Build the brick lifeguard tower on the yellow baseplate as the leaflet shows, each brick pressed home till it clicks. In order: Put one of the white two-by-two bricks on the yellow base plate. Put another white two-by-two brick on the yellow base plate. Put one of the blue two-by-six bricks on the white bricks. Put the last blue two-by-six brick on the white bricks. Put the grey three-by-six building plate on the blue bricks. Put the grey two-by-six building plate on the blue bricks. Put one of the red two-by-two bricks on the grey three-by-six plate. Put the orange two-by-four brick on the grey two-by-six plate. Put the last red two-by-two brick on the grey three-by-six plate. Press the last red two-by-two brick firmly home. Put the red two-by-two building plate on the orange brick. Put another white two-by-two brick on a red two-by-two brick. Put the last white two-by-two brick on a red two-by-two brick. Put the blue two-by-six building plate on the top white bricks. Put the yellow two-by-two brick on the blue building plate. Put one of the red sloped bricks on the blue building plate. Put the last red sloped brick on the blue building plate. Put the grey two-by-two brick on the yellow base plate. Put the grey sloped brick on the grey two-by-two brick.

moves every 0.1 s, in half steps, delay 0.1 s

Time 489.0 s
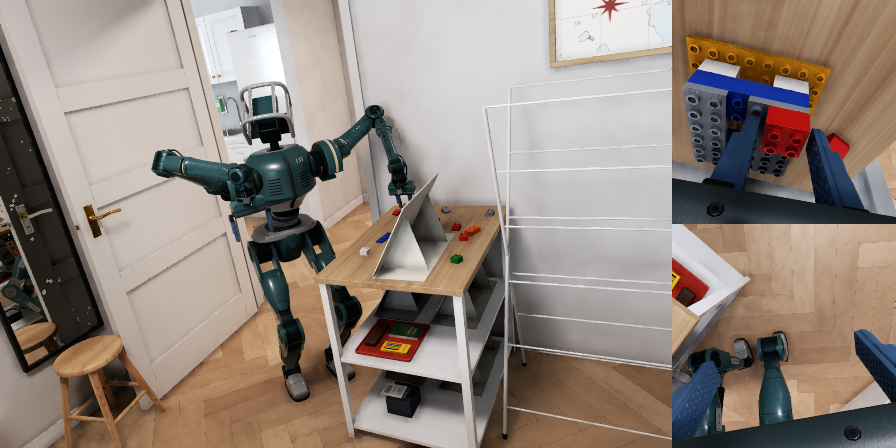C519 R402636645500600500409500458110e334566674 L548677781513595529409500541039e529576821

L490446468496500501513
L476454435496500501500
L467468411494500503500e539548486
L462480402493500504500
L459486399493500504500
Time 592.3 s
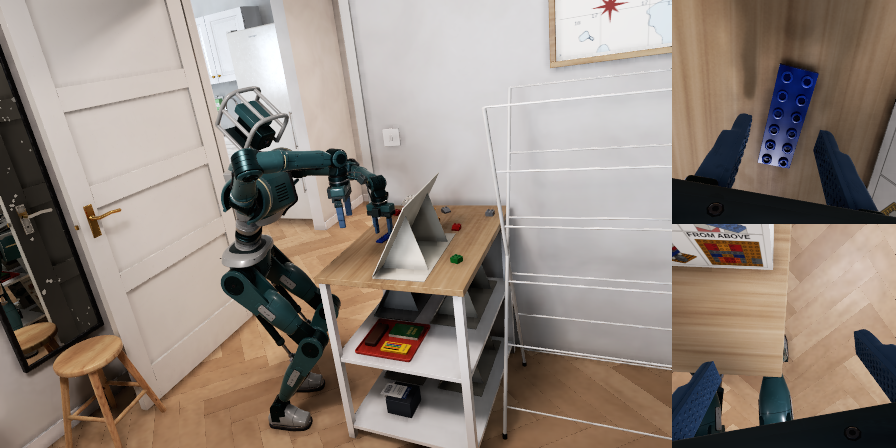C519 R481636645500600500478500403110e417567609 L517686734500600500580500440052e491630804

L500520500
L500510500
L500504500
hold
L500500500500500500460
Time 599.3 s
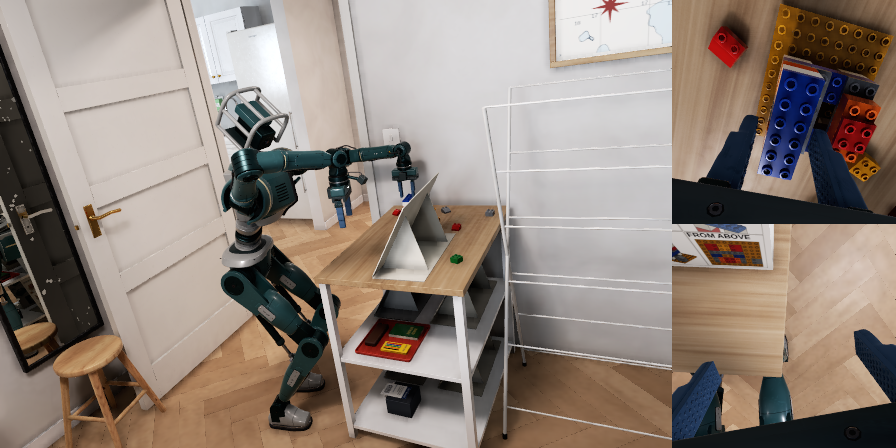C519 R481636645500600500478500403110e417567609 L552665787500600499592500462043e486617823

L449460536500452500500e462478556
L439472543500440500500e454484562
L436480543500434500500
L439488543500432500500
L439494543500432500500
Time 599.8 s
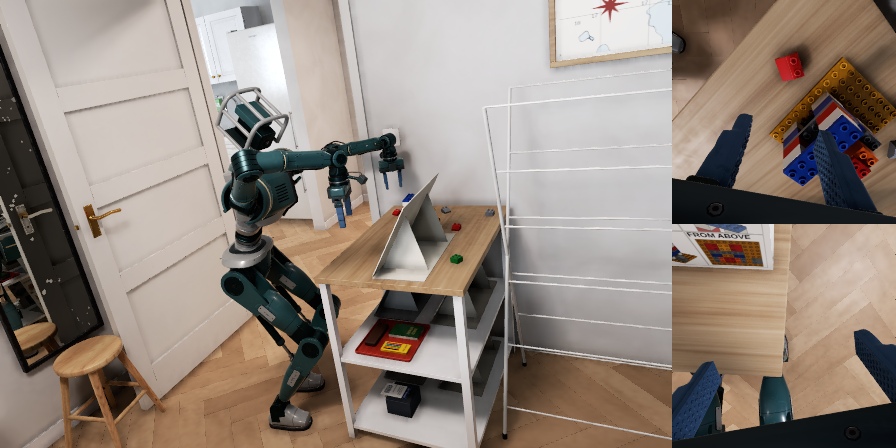C519 R481636645500600500478500403110e417568610 L537656798501600499599499512052e476613837

L436498543499434501500
L433504545500438503500
L440514541501450501500
L453520532500462500500
L474516519499480501500
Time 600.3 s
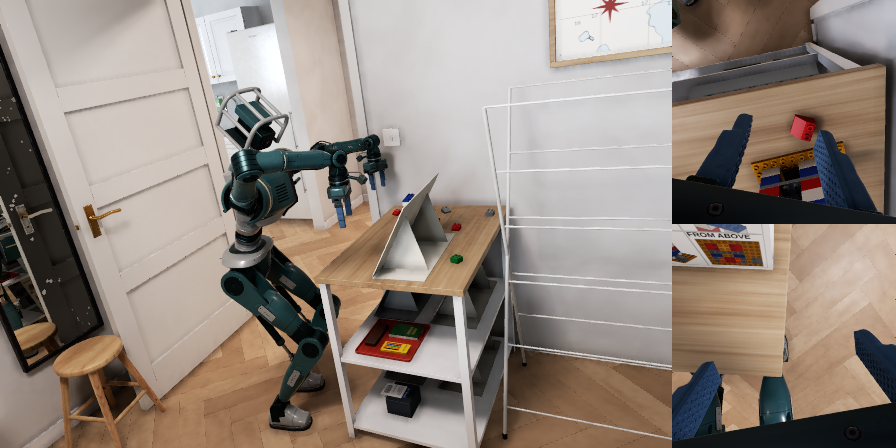C519 R481636645500600500478500403110e417568610 L521657809502600499578499562052e459612850

L490506507499494501500
hold
hold
B500500499
B500502493
B500505482
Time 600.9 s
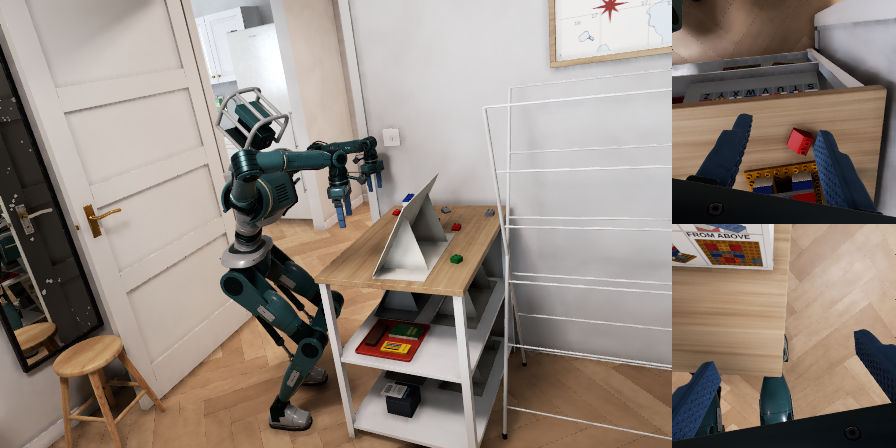C519 R481636645500600500478500403110e416568610 L518659811501600499575500567052e455612852

B500508468
B500511456
B500514446
B501516437
B501518431
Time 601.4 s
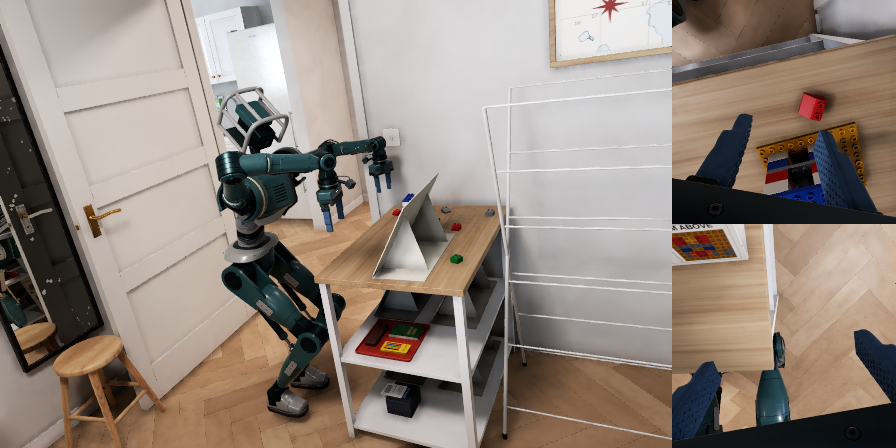C519 R470637639500600500465500406110e401568612 L529659798501600498583500556052e472612848

B501519427
B501519425
B501519427
B501518431
B500517435
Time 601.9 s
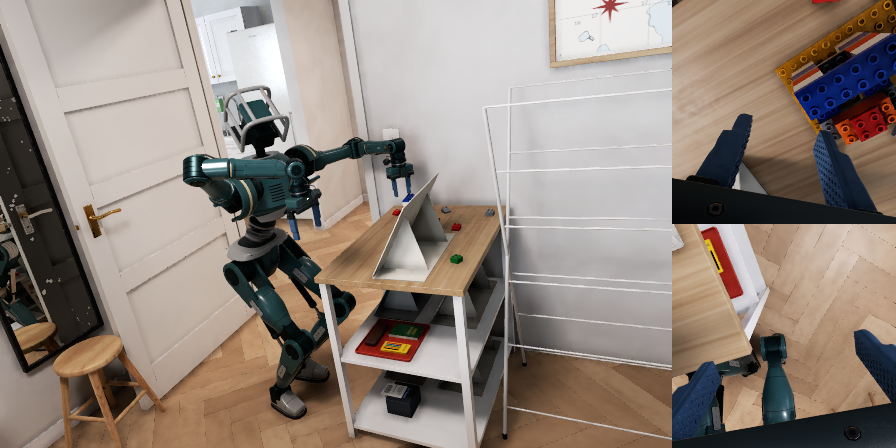C519 R446636631500600501441500420110e373568625 L546659769500600498595500531052e505612832

B500514444
L500500500 B500511455
B501509466
B500506479
B500502491
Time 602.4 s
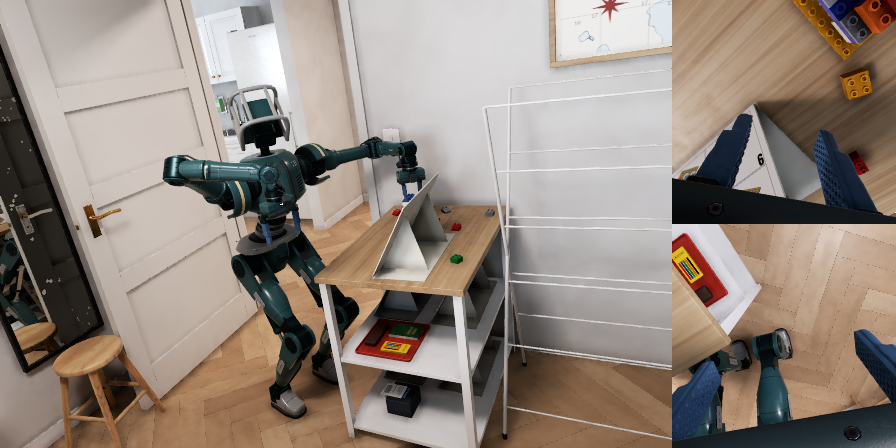C519 R428636630500600501426500433110e354568638 L553659745500600498599500512052e525612815

hold
hold
hold
hold
hold
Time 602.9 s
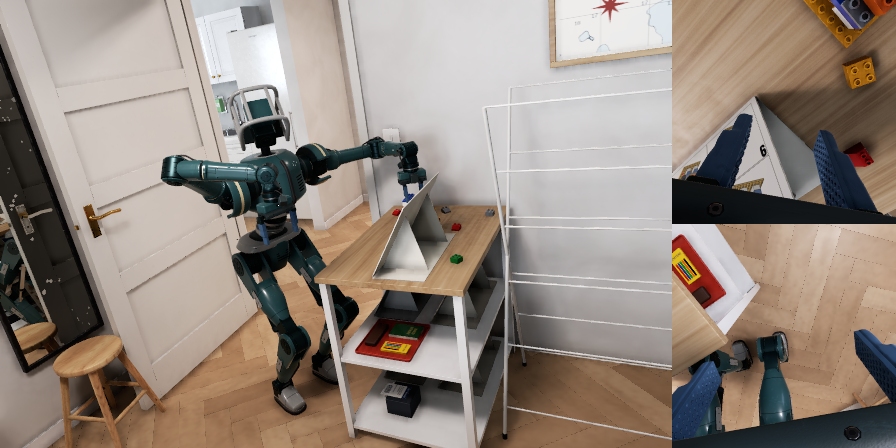C519 R427636630500600500425500434110e353568639 L553659743500600498599500510052e526612814

L521496514500492500500
L544496530500482500500
L559516538500468500500
L563540539500458500500
L559560538500452500500
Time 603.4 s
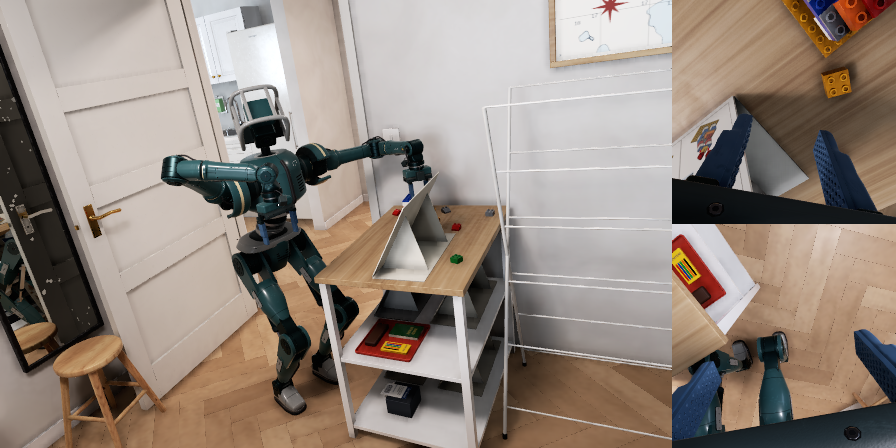C519 R426636630500600500425500434110e353568639 L562660748500600498597500524052e526612815

L552568533500450500500
L537570526501456499500
L525564518500466497500
L514554509499478499500
L504542504500486500500
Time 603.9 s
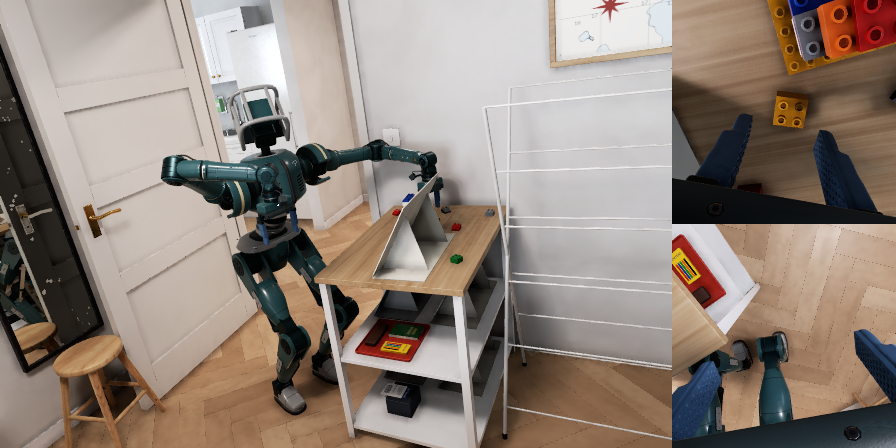C519 R427636630500600500425500434110e353568639 L574677756500600498579501561052e526615814

L501522501
hold
L500500500
hold
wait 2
Le497508503
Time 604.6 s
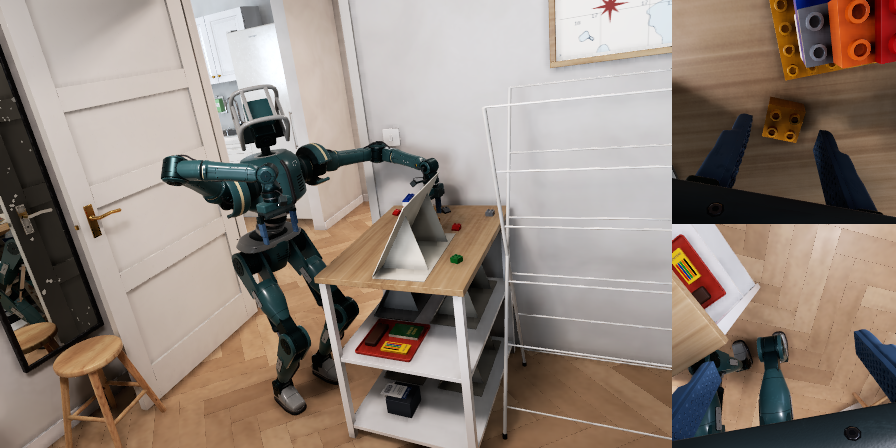C519 R426636630500600500425500434110e353568639 L575683757501600498575501566052e526616814

Le496516504
Le497520500
Le496518501
Le497518500
Le496520501
